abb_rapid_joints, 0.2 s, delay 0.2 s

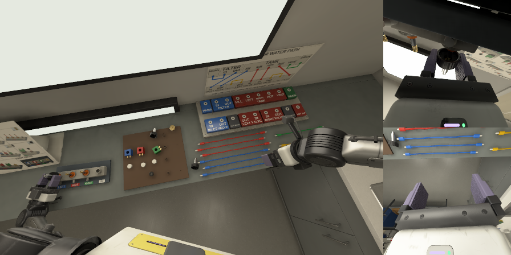R joints -46 138 18 135 84 -38 46, 370 -269 331, 7 5 -100, 52 -85 -1, 94. L joints -25 22 67 47 130 -80 62, 100 693 85, 100 7 -2, -7 100 0, 40. Torso joints 613. Base. Head 12 69. Camera 215 12 837, 36 8 -93, 21 -98 0
T_ROB_R: MoveAbsJ [-46.3,138.4,18.3,135.0,84.0,-37.6,45.5], vmax, fine, tool0;
T_ROB_R: g_MoveTo 94.0;
T_ROB_L: MoveAbsJ [-24.5,22.4,66.8,47.0,129.6,-79.7,62.3], vmax, fine, tool0;
T_ROB_L: g_MoveTo 40.0;
Set_torso [613.3];
Set_base [0.0,0.0,0.0];
Set_head [12.1,68.7];

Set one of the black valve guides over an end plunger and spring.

T_ROB_R: MoveAbsJ [-46.2,138.4,18.2,135.1,84.0,-37.6,45.4], vmax, fine, tool0;
T_ROB_L: MoveAbsJ [-21.9,32.1,62.3,29.8,127.8,-94.0,56.3], vmax, fine, tool0;
T_ROB_L: g_MoveTo 30.0;
